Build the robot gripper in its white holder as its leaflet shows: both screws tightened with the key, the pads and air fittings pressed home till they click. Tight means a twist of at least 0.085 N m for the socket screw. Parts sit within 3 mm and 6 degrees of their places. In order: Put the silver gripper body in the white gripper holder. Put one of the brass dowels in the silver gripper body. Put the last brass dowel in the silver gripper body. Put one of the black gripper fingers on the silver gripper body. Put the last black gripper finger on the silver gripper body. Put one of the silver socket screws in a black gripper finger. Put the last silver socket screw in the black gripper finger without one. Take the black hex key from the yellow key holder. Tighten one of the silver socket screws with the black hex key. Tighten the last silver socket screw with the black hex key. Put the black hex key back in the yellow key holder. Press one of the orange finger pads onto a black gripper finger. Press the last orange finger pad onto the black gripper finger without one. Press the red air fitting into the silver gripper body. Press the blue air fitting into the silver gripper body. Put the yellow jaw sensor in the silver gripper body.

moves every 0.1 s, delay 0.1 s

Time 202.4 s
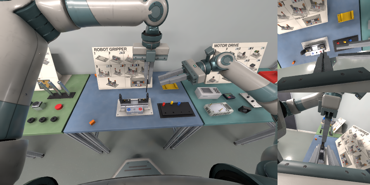C548 R524577336406534494493500600027e648581288 L510577335499600498600501500004e425513327

hold
hold
L499499499500499500500
L499499499
hold
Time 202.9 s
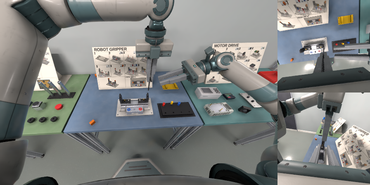C548 R524577336406534494493500600027e648581288 L512575335500600498600501506004e427510326

R498500499
R493502498
R485504498
R473508497e489508515
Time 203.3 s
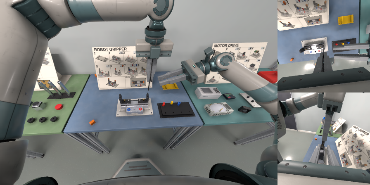C548 R523577336406534494493500600027e647581289 L512575335499600498600501507004e427510326

R465511497500500501500e484510520
R465511496
R472508497
R484504498
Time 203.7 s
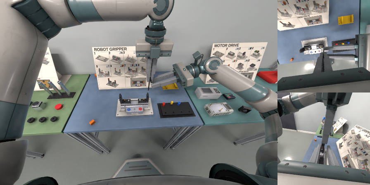C548 R512581335406533493493500600027e643584294 L512575335499600498600501507004e428510326

hold
hold
hold
R499499499500500500472
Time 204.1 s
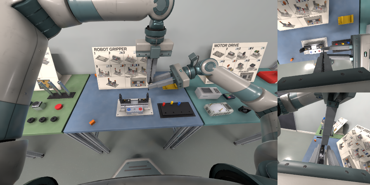C548 R510582335406533494493500600027e641585296 L512575335499600498600501507004e428510326

hold
hold
hold
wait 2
L499499499500500500521
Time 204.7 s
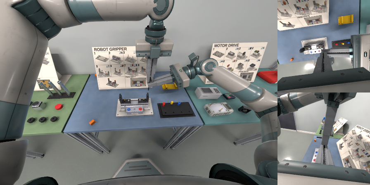C548 R510582335406533494493500600004e641585296 L512575335499600498600501507004e428510326

hold
hold
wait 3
L499487499
L497475498
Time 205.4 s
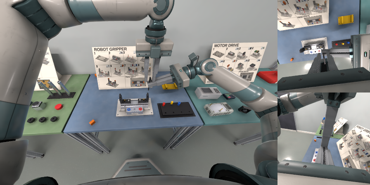C548 R510582335406533494493500600004e641585296 L512575335499600498600501507025e428510326

L486465495
L473467490500498499504e474484489
R498499498 L456488485499496498500e454495490
L444514482498492497505e440509491
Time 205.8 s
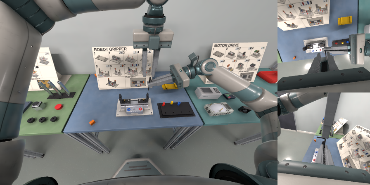C548 R510582335406533494493500600004e641585296 L508566334500600498600501507029e424506323

L438536480497489497500e432523492
R499500500499501499500 L437545480496486497505e430531490
R503502503496502498500 L439547479495484497500e430535487
R508505506492503497500 L440547478494483496505e430537481
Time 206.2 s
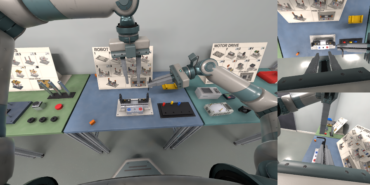C548 R510582335406533494493500600004e641585296 L489574328504600496598497518039e403511320

R513510511483507494500 L440547478493482496500e431538476
R518514516474511490500 L439547478493482496505e433539470
R523519521463517486500 L439546479493482497500
R528522525455523483500 L439547479493482497500
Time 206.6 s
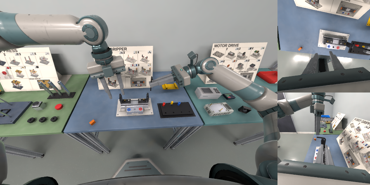C548 R513585339408538494501517599004e643583296 L469590321510599490592494538049e379523312

R531525528449529481500 L440546479493482497500
R533526529447533479500 L440546479493482498500
R534526530448537479500 L444543481493483498500e452533448
R535526530449540478500 L449539482492484499500
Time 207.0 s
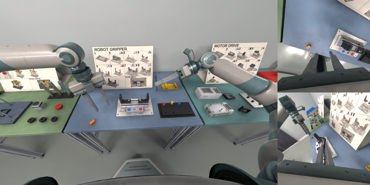C548 R524593348416554495536562570004e644575298 L449606314517597485582495558049e358538296

R536526530451543479500 L458532485493485499500
R536526530453546479500e492476516 L467526487494488499500
R536526530456549479500 L476518491496491499500
R536525530459551479500 L484512494497494500500
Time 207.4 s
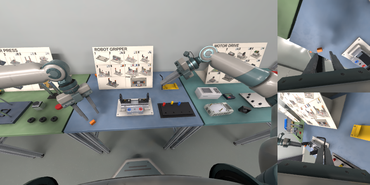C548 R535602359429571495571571501004e642568302 L434618309522596481570499572049e346546280

R536525530462553479500
R536526529465554480500 L497502498
R534526528469554481500
R532525525474552482500
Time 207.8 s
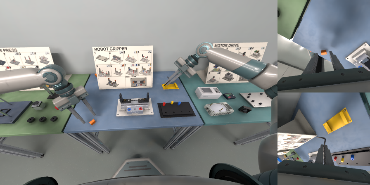C548 R547611369446584496563537431004e639561307 L430621308523595479566500575049e343548276

R527523521480544484500e488491513
R522522518485536487500
R516522513491525492500
R510523508495515495500
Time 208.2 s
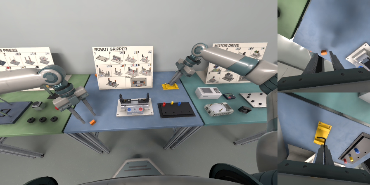C548 R557620377462592497520505402004e635559312 L430622308523595479566501575049e343548276

R506521503498507497500
R502516501
R500510499500501500500
R500506499
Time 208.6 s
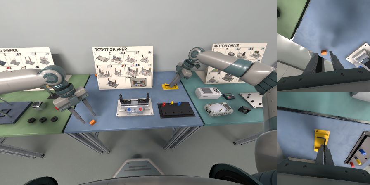C548 R560628380466594497507500400004e633561313 L430622308523595479566501575049e343548276

R500503499
hold
hold
hold
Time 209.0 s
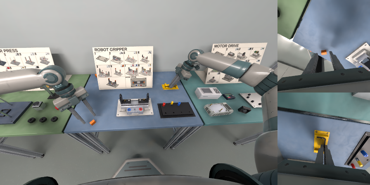C548 R560629380466594498506500400004e634562313 L430622308523595479566501575049e343548276

hold
L501500500
hold
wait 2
R500500499500500500517
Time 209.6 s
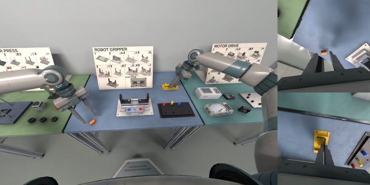C548 R560629380466594498506500400004e634562313 L430622308523595479566501575049e343549276

hold
hold
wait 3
R500487499 L501501499
R501476495501498500503 L501502498
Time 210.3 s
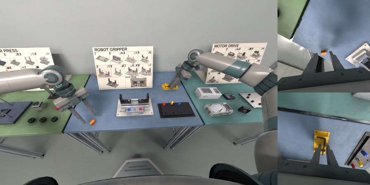C548 R560629380466594498506500400021e633562313 L430622308523595479566501575049e343549276

R504464480504491498500 L502506497500499500500
R508461460506482495504 L503509496
R513463441510467491500e524479475 L504513495501498500500
R515469431512455488504e524480473 L504515495501498500500
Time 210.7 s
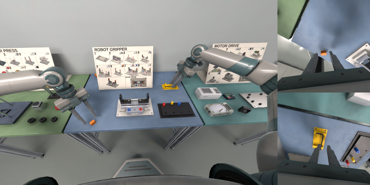C548 R561620374468595498515503401029e637558309 L430624307523595479565501576049e343549276

R516475429513447487500e520482475 L504515495
R516478433511444486500e515486480 L503513496
R515482442508443485500e510487487 L503510497
R513485453505444485500 L502507498
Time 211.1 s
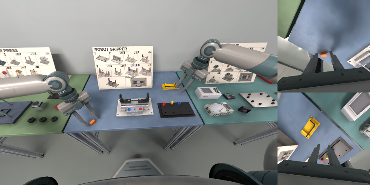C548 R566610352483598500565511425033e645551300 L432628306523595480564500577049e344551277

R510489465503453488500 L501504499
R507492476501465491500 L500501499500500500460
R504496486500480495500 L500500500500500500460
R502498493499491497500 L500499499500500500460
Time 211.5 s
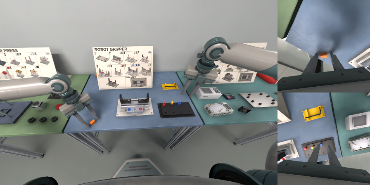C548 R570606339497600501596503473033e646548299 L432631306523595480564500577045e344553277

L500499499500500500490
L500499499500500500490
L500499499500500500490
hold
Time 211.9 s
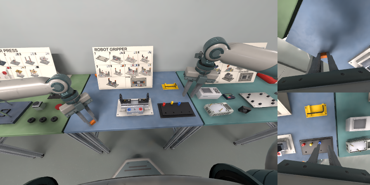C548 R570606338500600500598500481033e645548299 L432631306523595480564500577026e344553277

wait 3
L502489499
L507478499500499500500
L523467500500497500500
L540463501500494500500e520479532
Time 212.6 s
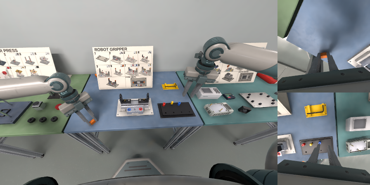C548 R570606338500600500598500480033e646548299 L433628306524595480564500577026e344551278

L557464502500490501500e531474547
L566466503501486501500
R501499499 L570468505501482501500
L571469507501481500500
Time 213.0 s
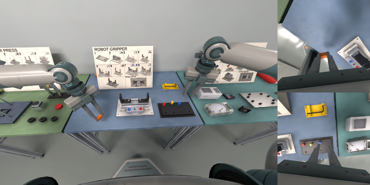C548 R570606338500600500598500480033e645548299 L449616307524596483556501583026e353543291

L570470513500480499500e555472549
L569471519500480499500e558470545
L567472526500480499500
L565472532501480499500
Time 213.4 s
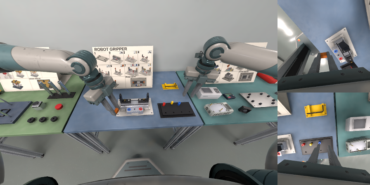C548 R570606337500600500598500480033e645548299 L473606311526596489535501593026e371533309

L563473536501480499500
L561473538501480498500e555479524
L556478537501481498500e551481519
L550482534501483498500e546485515
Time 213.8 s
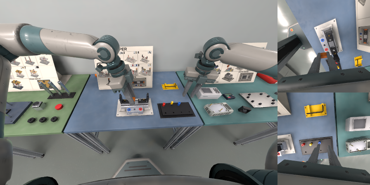C548 R570606337500600500598500480033e645548299 L494597323528596496513501599026e391525320

L541492528501487498500e538493513
L530501522500491498500
L517508513
L507511506501497499500
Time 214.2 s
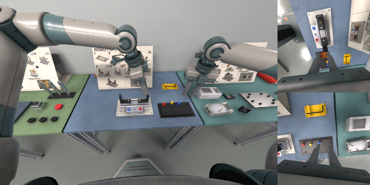C548 R570606337500600500598500480033e645548299 L510593334530595501496500600026e405521325

L501508501
hold
hold
hold
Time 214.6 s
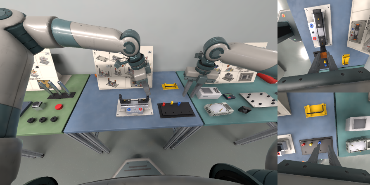C548 R570606337500600500598500480033e645548299 L512596336531595502493500600026e407522326

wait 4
L498499499
hold
hold
hold
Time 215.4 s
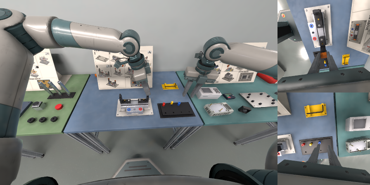C548 R570606337500600500598500480033e645548299 L511596336531595502493500600026e407522326

hold
L499501498500501500500
L499502498500502500500
L499504498
L499503498
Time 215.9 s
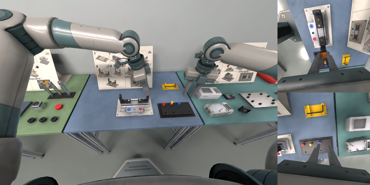C548 R570606337500600500598500480033e645548299 L511597335531595502495500600026e407523326

L499503499
L499503499
L499503499
L499503499
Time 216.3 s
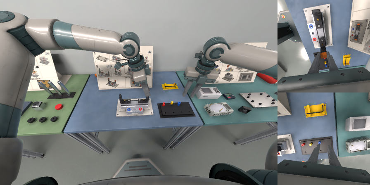C548 R570606337500600500598500480033e645548299 L511598335531595502495500600026e407524326

hold
L499501498
hold
hold
hold
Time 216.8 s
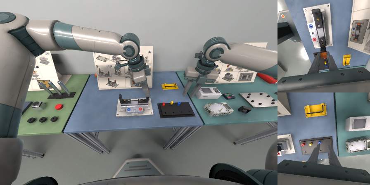C548 R570606337500600500598500480033e645548299 L511599335531595502495500600026e407524326

L499499499
L499500499
L499503499
L499506499
L499507499
L499507499
